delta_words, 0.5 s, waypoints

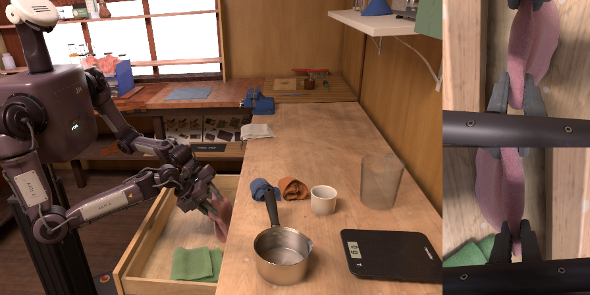R -79 672 929, 61 79 6, 79 -60 -11, 10. L -65 672 1019, 57 79 -22, -79 60 11, 15. Base. Camera 1514, -3 42 91, 100 7 0

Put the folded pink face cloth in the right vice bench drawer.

R left 26 down 22 away 3 tipaway 0 close 4 L left 25 down 22 away 3 tipaway 0 close 6 B500501500
